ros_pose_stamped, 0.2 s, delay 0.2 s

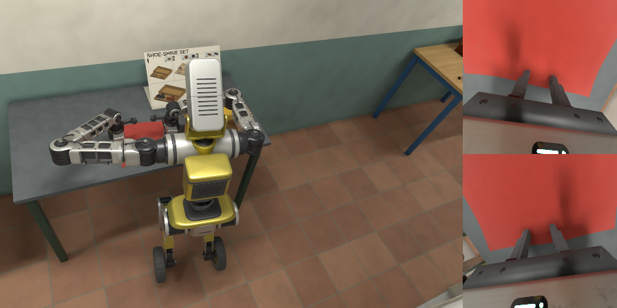R 331 98 15, -1 14 -99, 100 8 0, 40. L 313 311 15, 1 -14 -99, -100 -8 0, 40. Base. Camera -783 280 1337, 57 -29 -77, -25 -95 17
right_pose: {position: {x: 0.3310, y: 0.0981, z: 0.0147}, orientation: {x: -0.678, y: -0.731, z: -0.048, w: 0.053}}
right_gripper: {position: 0.0401}
left_pose: {position: {x: 0.3131, y: 0.3106, z: 0.0152}, orientation: {x: 0.732, y: -0.678, z: 0.050, w: 0.049}}
left_gripper: {position: 0.0402}
base: {forward: 0.0000, left: 0.0000, turn_left: 0.000}

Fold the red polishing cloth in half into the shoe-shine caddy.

right_pose: {position: {x: 0.3310, y: 0.0981, z: 0.0116}, orientation: {x: -0.678, y: -0.731, z: -0.048, w: 0.053}}
right_gripper: {position: 0.0301}
left_pose: {position: {x: 0.3131, y: 0.3106, z: 0.0118}, orientation: {x: 0.732, y: -0.678, z: 0.051, w: 0.048}}
left_gripper: {position: 0.0302}
